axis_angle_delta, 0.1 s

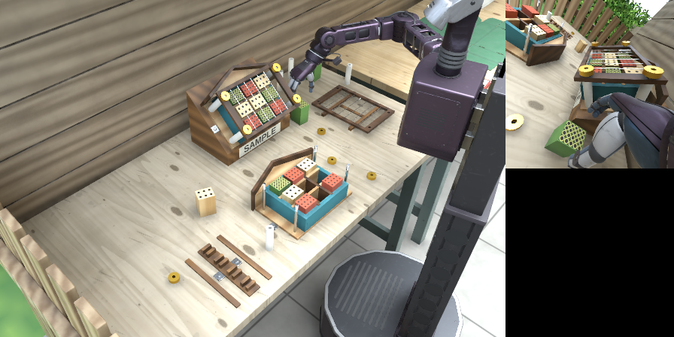R 507 -161 117, -1 0 -100, 49 87 0, 69, tips 12 -1 105, 20 80 105, 6 80 105, -8 34 55, -18 33 50. Base. Camera -62 1165 1076, 37 -64 -67, -87 -50 0

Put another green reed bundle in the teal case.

position: 0.0 0.1 -1.7; rotation: -0.39 -0.92 -0.04 0.4; gripper: 6.9; index: 0.0 0.0 0.0; middle: 0.0 0.0 0.0; ring: 0.0 0.1 -0.1; little: 0.0 0.0 0.0
